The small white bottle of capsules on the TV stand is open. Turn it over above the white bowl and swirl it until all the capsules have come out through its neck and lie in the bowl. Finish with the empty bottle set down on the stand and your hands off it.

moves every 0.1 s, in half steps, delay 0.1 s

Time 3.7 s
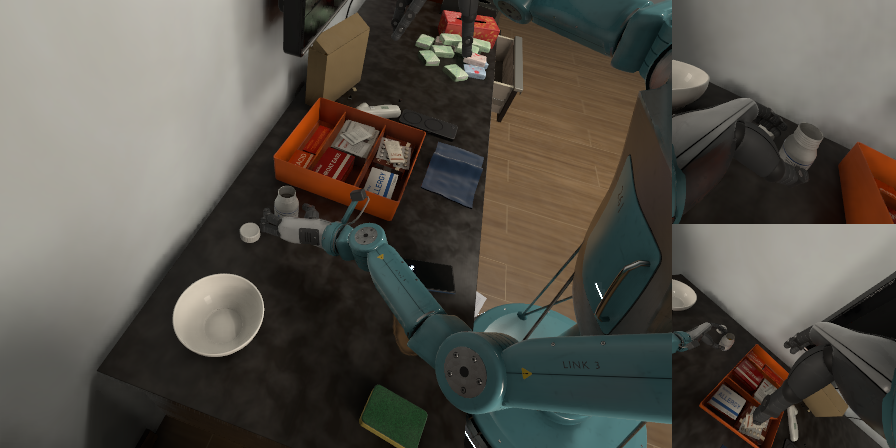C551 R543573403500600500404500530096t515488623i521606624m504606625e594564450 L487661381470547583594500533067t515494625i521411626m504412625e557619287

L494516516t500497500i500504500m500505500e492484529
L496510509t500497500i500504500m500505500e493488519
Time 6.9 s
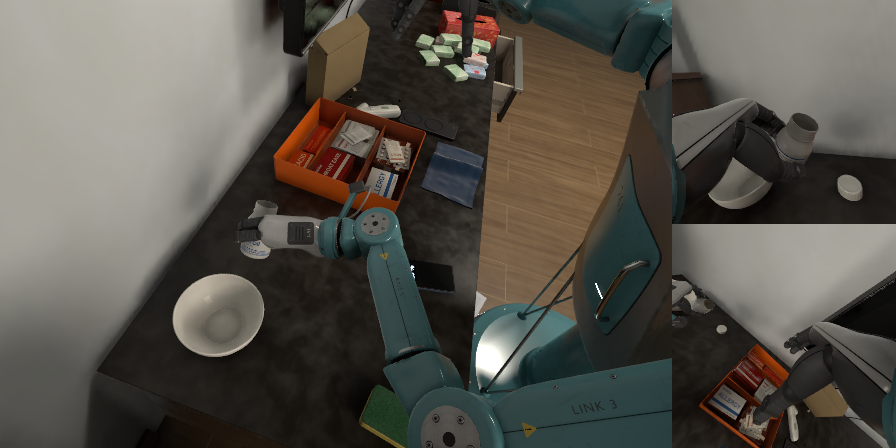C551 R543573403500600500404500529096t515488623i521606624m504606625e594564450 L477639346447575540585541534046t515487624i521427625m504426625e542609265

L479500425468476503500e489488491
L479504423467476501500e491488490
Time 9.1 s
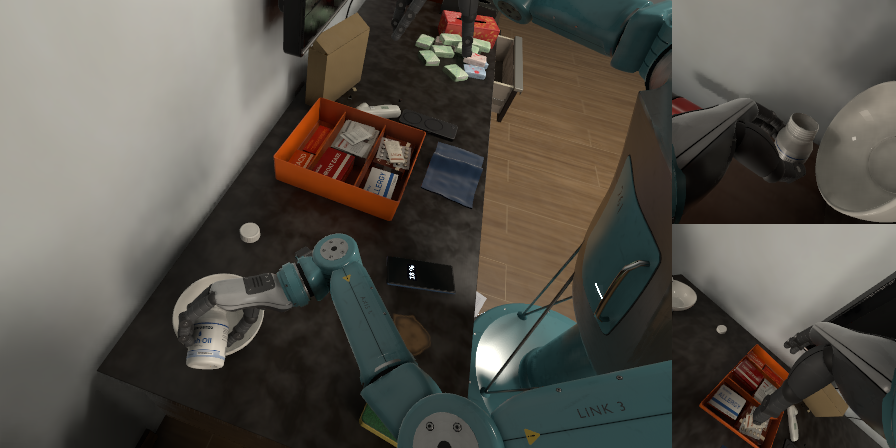C551 R543573403500600500404500529096t515488623i521606624m504606625e594564450 L465644303452576457581558512046t516487624i521427625m504426625e537602261

L495498504473506493500
L495498505468508490500
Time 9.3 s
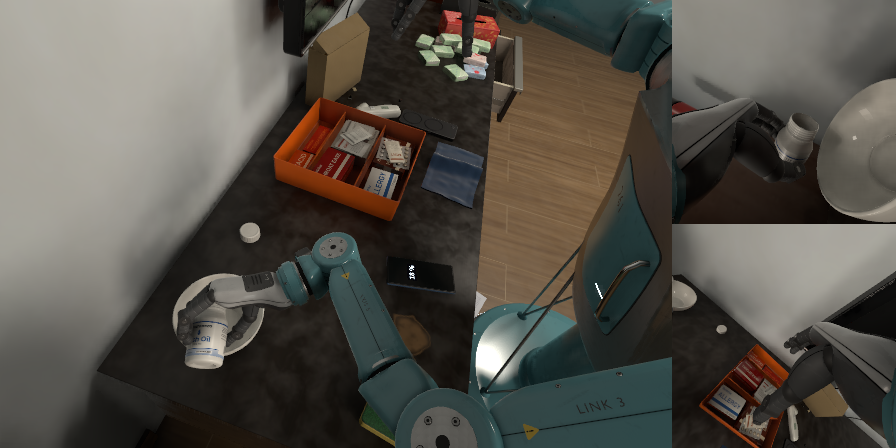C551 R543572403500600500404500529096t515488623i521606624m504606625e594564450 L465644303452574453582557507046t516487624i521427625m504426625e536601262

L494496508464510489500
L494496508464512491500
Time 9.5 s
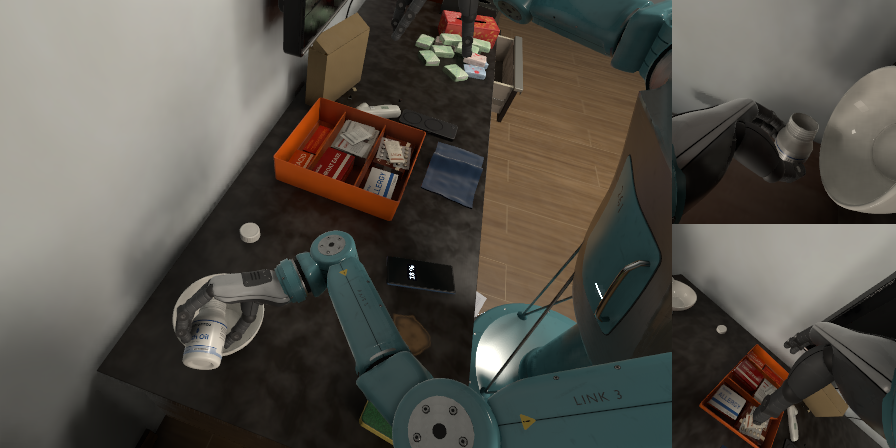C551 R543573403500600500404500529096t515488623i521606624m504606625e594564450 L464644303453570446584555499046t516487624i521427625m504426625e535600264

L492496508464512491500
L493496510464512491500
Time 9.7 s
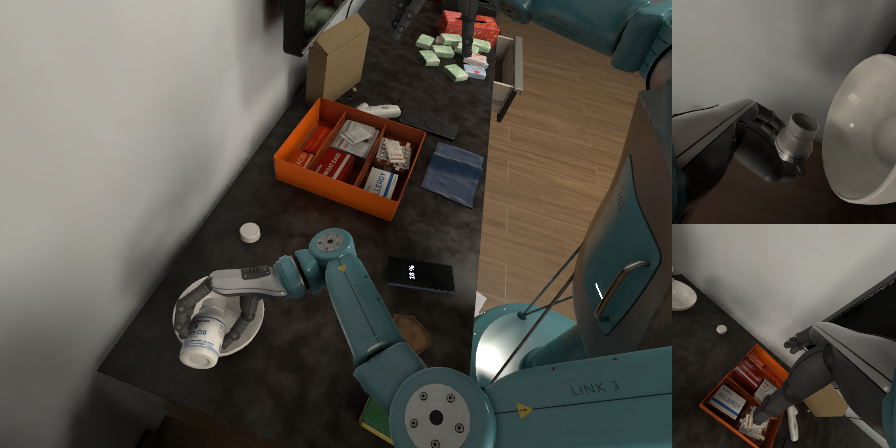C551 R543573403500600500404500530096t515488623i521606624m504606625e594564450 L463643304453564439585551488046t516487624i521427625m504426625e534600266

L493498512469512492500
L493498512474510495500
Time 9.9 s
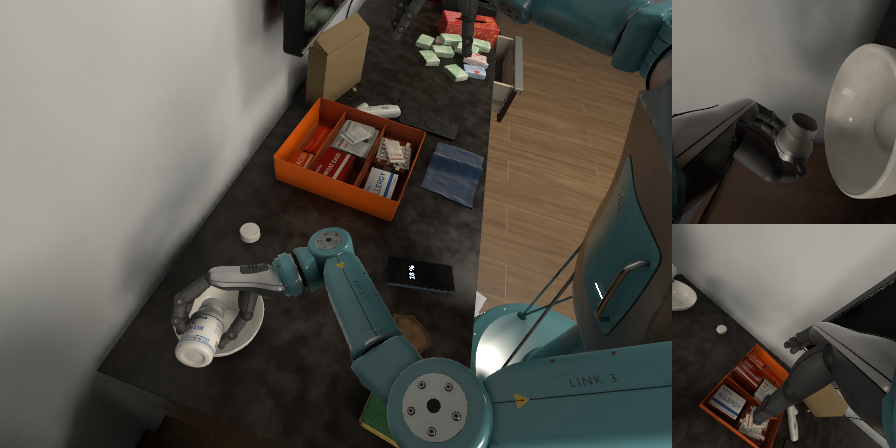C551 R543573403500600500404500530096t515488623i521606624m504606625e594564450 L463643305453557433586545478046t516487624i521427625m504426625e534599268

L491498511476508496500
L489498511478508496500e493488519
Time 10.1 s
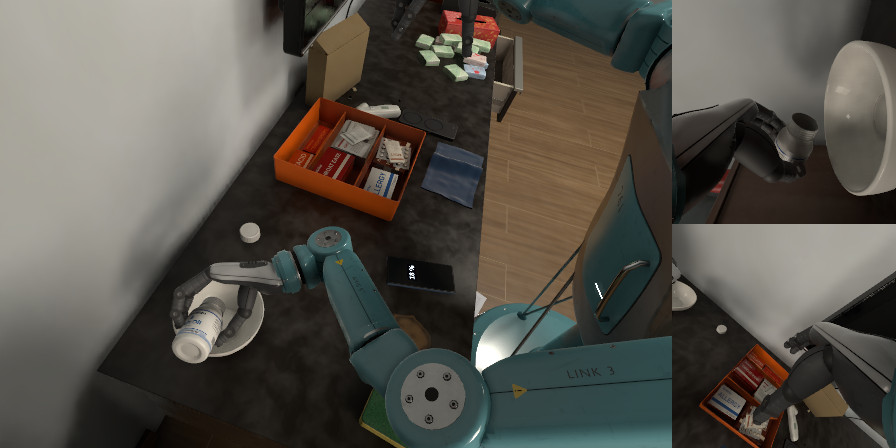C551 R543572403500600500404500530096t515488623i521606624m504606625e594564450 L462642306451552430586541470046t516487624i521427625m504426625e533598270

L488496503480508495500
L492496494480508495500
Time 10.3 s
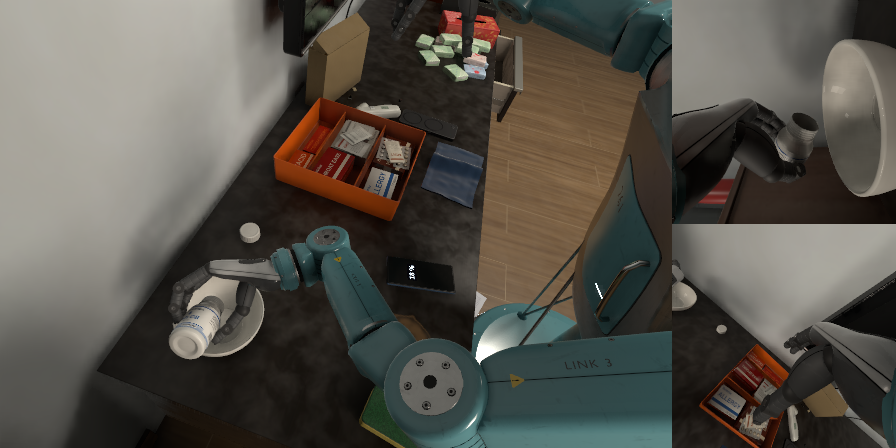C551 R543573403500600500404500530096t515488623i521606624m504606625e594564450 L460642307450546427586537465046t516487624i521427625m504426625e533597272

L504500493481508497500
L515498502482510501500
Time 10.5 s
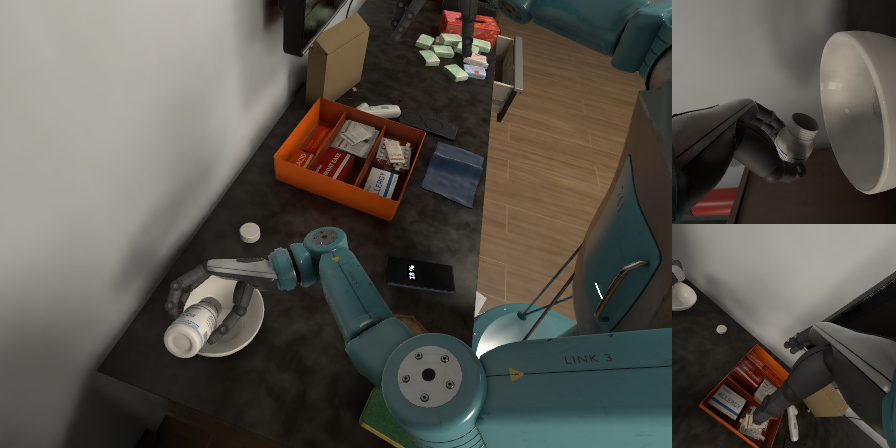C551 R543572403500600500404500530096t515488623i521606624m504606625e594564450 L460641306449542425586532460046t516487624i521427625m504426625e532596272

L519498516477508506500
L514496527471506508500
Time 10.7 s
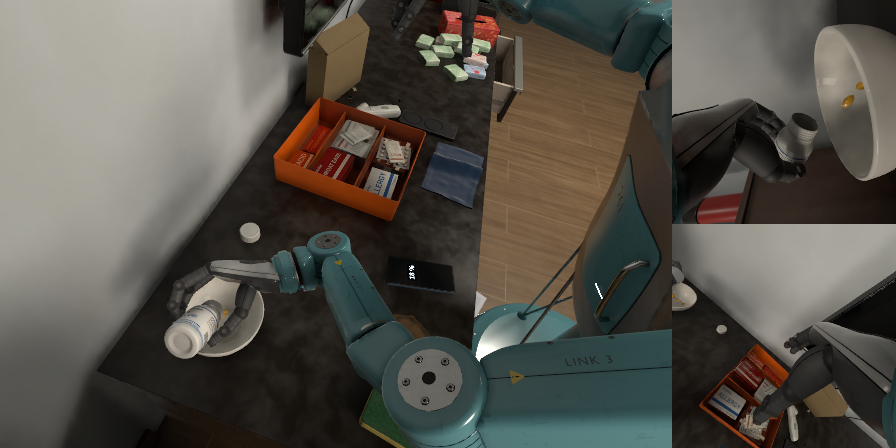C551 R543572403500600500404500529096t515488623i521606624m504606625e594564450 L461641306446537424584529454046t516487624i521427625m504426625e532596271

L504498536466506503500
L491496534464506498500
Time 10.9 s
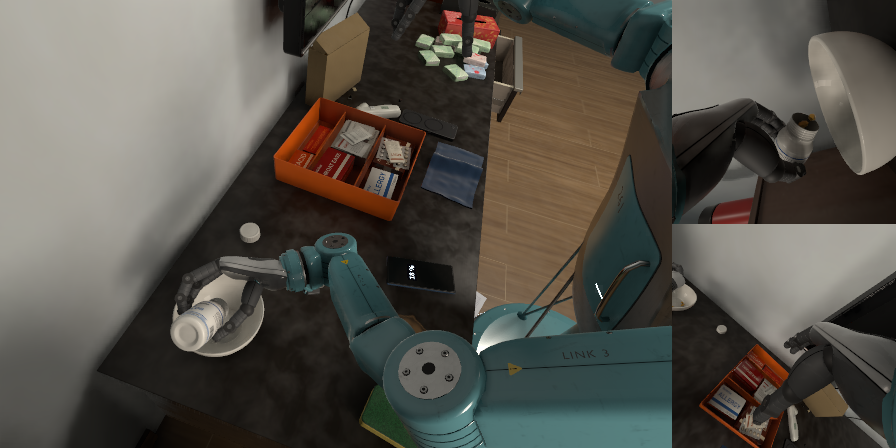C551 R543573403500600500404500530096t515488623i521606624m504606625e594564450 L462640309443527422582527450046t516487624i521427625m504426625e533597274

L480496526466508489500
L474500520470508481500
